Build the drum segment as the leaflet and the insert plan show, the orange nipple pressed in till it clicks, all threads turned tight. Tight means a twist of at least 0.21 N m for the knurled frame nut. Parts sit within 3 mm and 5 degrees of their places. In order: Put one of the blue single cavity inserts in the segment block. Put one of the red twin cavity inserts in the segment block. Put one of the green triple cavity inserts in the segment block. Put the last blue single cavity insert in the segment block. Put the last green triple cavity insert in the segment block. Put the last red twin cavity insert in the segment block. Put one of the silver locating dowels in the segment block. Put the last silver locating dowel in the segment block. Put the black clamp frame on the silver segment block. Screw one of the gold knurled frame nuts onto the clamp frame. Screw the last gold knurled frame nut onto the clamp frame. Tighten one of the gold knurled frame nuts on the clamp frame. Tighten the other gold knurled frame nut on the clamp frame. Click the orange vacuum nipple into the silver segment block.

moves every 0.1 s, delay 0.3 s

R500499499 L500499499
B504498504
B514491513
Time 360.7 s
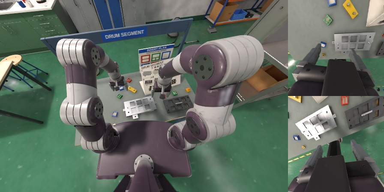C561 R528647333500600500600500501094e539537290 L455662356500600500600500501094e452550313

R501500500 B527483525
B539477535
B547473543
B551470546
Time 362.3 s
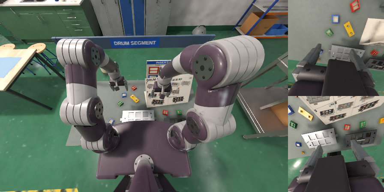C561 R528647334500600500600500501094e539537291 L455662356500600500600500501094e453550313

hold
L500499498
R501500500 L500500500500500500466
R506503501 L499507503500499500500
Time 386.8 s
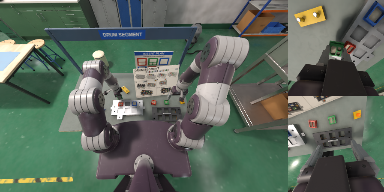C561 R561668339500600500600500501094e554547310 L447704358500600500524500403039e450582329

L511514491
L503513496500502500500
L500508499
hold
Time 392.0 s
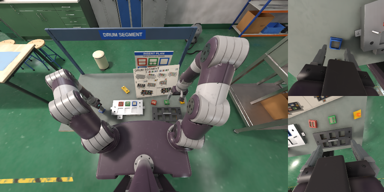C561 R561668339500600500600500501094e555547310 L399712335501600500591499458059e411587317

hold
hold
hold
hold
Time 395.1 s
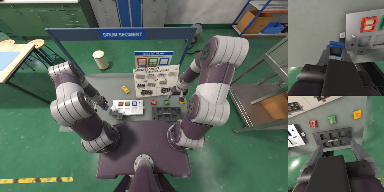C561 R561668339500600500600500501094e554547311 L424700334500600500598500481039e429575319

L532513498500491500500
L517519499500495499500
L506519500500498499500
L501514500
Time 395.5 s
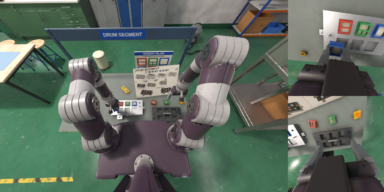C561 R560668339500600500600500501094e554547311 L443703332500600500600500499039e443576324

L500507500
hold
hold
hold
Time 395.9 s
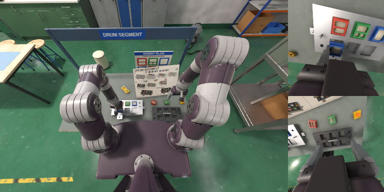C561 R561668339500600500600500501094e554547311 L444710332500600500600500501039e445583322

L500500499
L499502499
L499503499
L499503499
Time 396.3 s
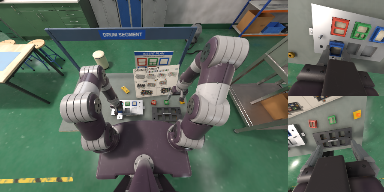C561 R561668339500600500600500501094e554547311 L444710332500600500600500501039e444583322

L500503499
L500503499
L500504499
L500504499
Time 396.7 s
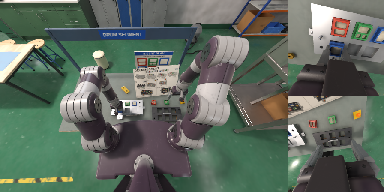C561 R561668339500600500600500501094e554547311 L444712332500600500600500501039e444585322

L500503499
L500503499
L500504499
L500504499
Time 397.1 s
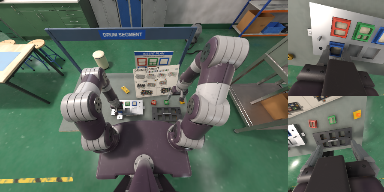C561 R561668339500600500600500501094e554547311 L444713332500600500600500501039e444587322

L500502499
L500499499
hold
hold
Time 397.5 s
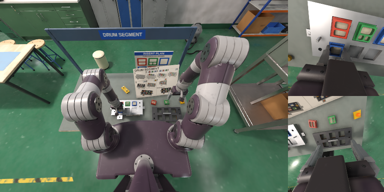C561 R561668339500600500600500501094e554547311 L444715332500600500600500501039e444588322

hold
hold
hold
R500506502500500500466 L500499499500500500511
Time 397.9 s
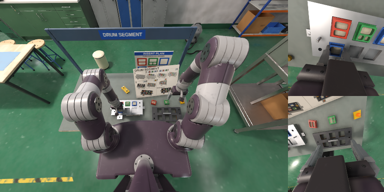C561 R561668339500600500600500501094e554547310 L444715332500600500600500501039e444588322

R499515505 L500498499
R498529511500499500500 L500492499
R498541516 L499484501
R498550519 L493479504
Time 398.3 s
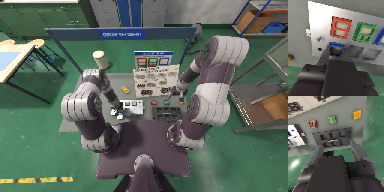C561 R561669340500600500600500501062e555550314 L444715332500600500600500501050e444588322

R497553520501499500500 L485479510
R496552520e500528520 L472481518e476482521
R497548518501499500500e499528511 L461484525e468486523
R497541514 L455486527e468491511
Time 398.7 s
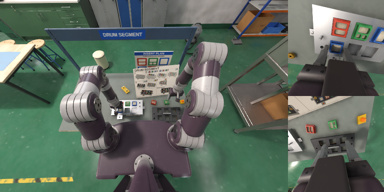C561 R560687347500600499600500502060e555567329 L442708333500600500600500501050e442580323

R498534509e500532522 L455487527500499501500e482497501
R499523504 L466489520
R501515500 L478492513
R501508499 L490496505
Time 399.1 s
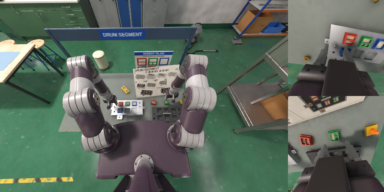C561 R559708354500600499600500503060e556584336 L426701345501600500600499501050e430576327

hold
L499499500
R500499499
R500500499
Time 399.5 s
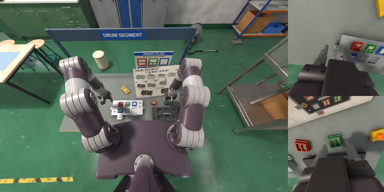C561 R559713355500600500600500503060e556588338 L420700349500600500600500501050e427576326

R498504500500499500500
R497508501
R498510501
R499511499
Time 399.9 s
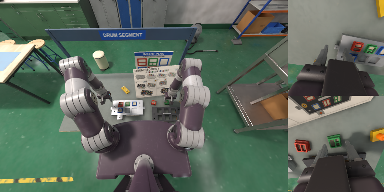C561 R559713355500600500600500503060e556589339 L419700349500600500600500501050e427577327

R499510499
R500509499501500500460
R500505499501500500460
R501501499500500500460
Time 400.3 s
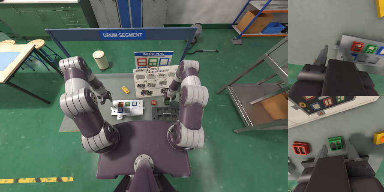C561 R558718355500600500600500504060e555594340 L419700349500600500600500501050e427577327

R501501499500500500490
R501499499500500500490
R500492499500500500490
R500481499
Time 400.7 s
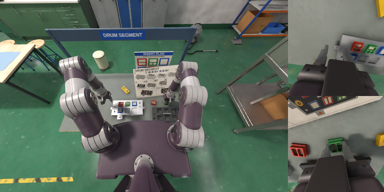C561 R558719355500600500600500504040e555595340 L419700350500600500600500501050e427577327

R498464499500498500500
R495455497500494500500
R485461494500483500500
R474475491499471500500
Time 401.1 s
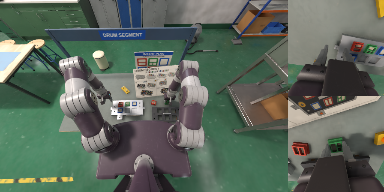C561 R558714355500600500600500504040e554587338 L419700349500600500600500501050e427577326

R465488489499460500500
R460496488500454500500
R457499486500451501500
R457499485500451501500
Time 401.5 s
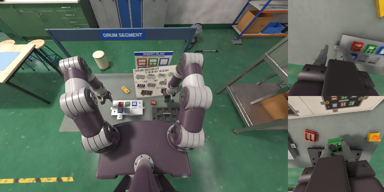C561 R548701353500600500591500541040e547576335 L419700350500600500600500501050e427577327

R456499485500451500500
R457499485500451500500
R457499486499451501500
R457500486499451501500
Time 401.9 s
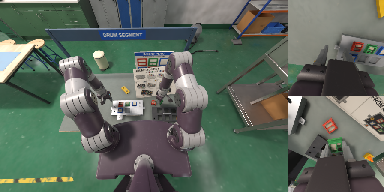C561 R533701348500600500551499586040e532576332 L419700349500600500600500501050e427577327

R457500486500451501500
R457499486500451501500
R457499485500451501500
R457499485500451501500
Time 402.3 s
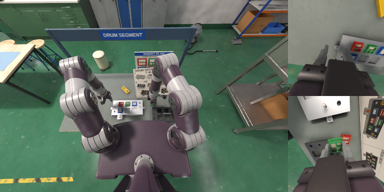C561 R515701343501600500482500598040e518576328 L419700349500600500600500501050e427577327

R457499485500451501500
R457500486500452501500
R459501487500454501500
R465503488500460501500
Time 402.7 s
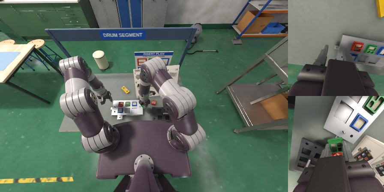C561 R497701338501600500423500564040e505577321 L420700350500600500600500501050e428577327

R476512491500472501500
R487520495499484501500
R495521497500493500500
R499516499
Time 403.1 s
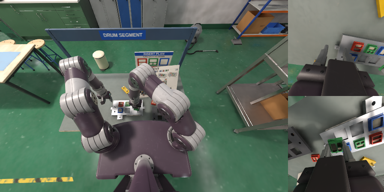C561 R481702333500600501400500508040e496581316 L420700350500600500600500501050e428577327

R501508499
R502502499500500501500
R501499499
hold
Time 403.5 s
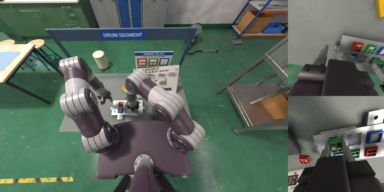C561 R479710332501600500400501498040e493587316 L420700350500600500600500501050e428577327

hold
R500500500
R499500500500501500500
R499500500
R499501500
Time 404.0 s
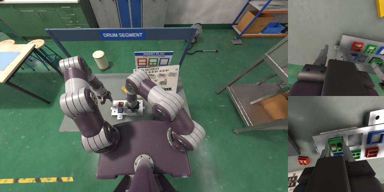C561 R479710332500600500400500498040e494587317 L420700350500600500600500501050e428577327

R500502500
R501503499
R501503499
R501503499
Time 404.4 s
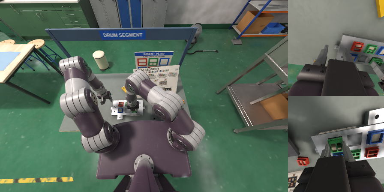C561 R478711333500600500400500499040e493588317 L420700350500600500600500501050e428577327

R501503500
R501504500
R501504500
R501503499
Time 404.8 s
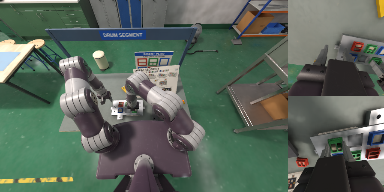C561 R478713333500600500400500499040e493590317 L420700350500600500600500501050e428577327

hold
R500500500
hold
hold
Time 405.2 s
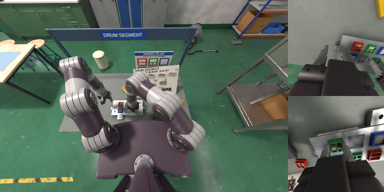C561 R478714333500600500400500499040e493591317 L420700350500600500600500501050e428577327

R501499499
hold
hold
hold
R501499499500500500510 L495498498
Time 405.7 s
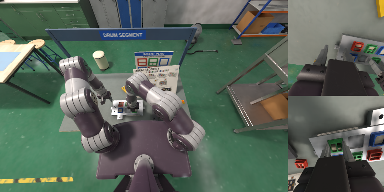C561 R478714333500600500400500499040e493591317 L420700350500600500600500501050e428577327

R501498499 L486499497
R501491499 L473499496
R501483500500501500510 L466499495
R505476502500506500500 L470499495
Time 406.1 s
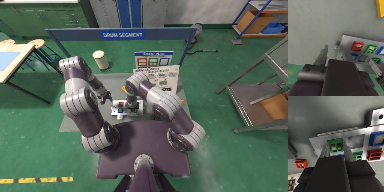C561 R478714333500600500400500499050e493591317 L418700349500600500600500501050e426577326

R512475505500513500500 L480499496
R524482510500525500500 L490498498
R535493515500537500500
R541499518500544500500
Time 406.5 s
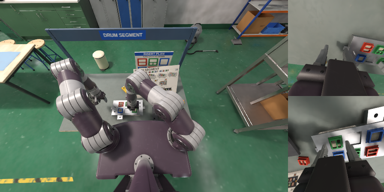C561 R479707334500600500400500505060e496583317 L406700348501600500600499501050e418578324

R543499521500548499500
R544499521500549499500
R544500520500548499500
R544500519500548499500
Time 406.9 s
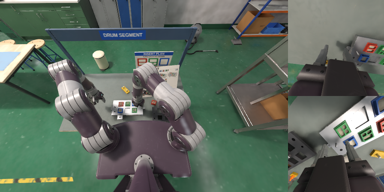C561 R493704340499600500417499555060e507581324 L404700348500600500600500501050e417578323

R544500520500549499500
R542500519501547500500
R539502518501542499500
R529509513500531499500
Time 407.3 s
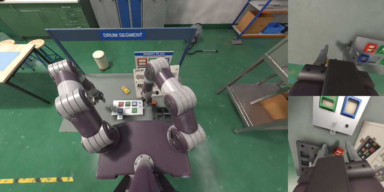C561 R511704348500600500471500596060e520580331 L404700348500600500600500501050e417578323

R518517507500519499500
R508520502500509500500
R503517500
R501509499
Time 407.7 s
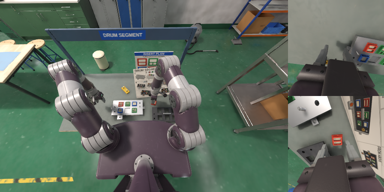C561 R525708355500600500526500596060e529584335 L404700348500600500600500501050e417578323

R501503499
hold
hold
L501499499
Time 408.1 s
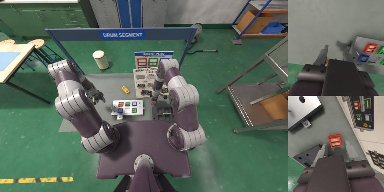C561 R526713355500600500529501596060e530589337 L404700348500600500600500501050e417578323

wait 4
R501504498
R500509498500499500500
R500512497
R500512498
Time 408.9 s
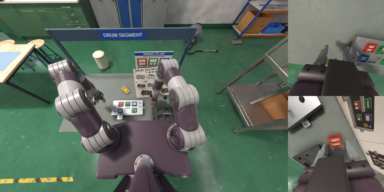C561 R526713355500600500529500596060e529589337 L404700348500600500600500501050e417578323

R501510499501500500500
R501508499501500500460
R501504499500500500460
R501501499500500500460
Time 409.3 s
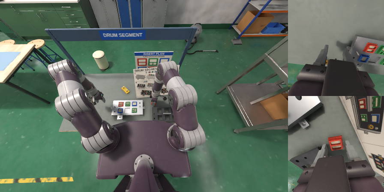C561 R525718355500600500528500596060e529594338 L404700348500600500600500501050e417578323

R501500499500500500490
R501498499500500500490
R501491499500500500490
R500480499
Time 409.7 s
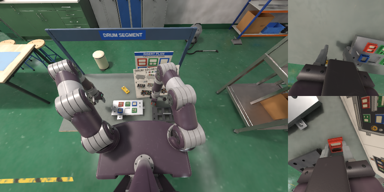C561 R525720355500600500528500596040e529595338 L404700348500600500600500501050e417578323

R498464498
R493454496500499500500
R478461491500497500500
R462475485499495500500
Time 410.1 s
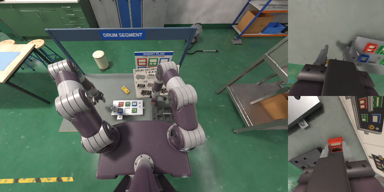C561 R525714354500600500528500596040e529588336 L404700348500600500600500501050e417578323

R448488481499493500500
R441495478500492500500
R438499476500491501500
R438499475499491501500
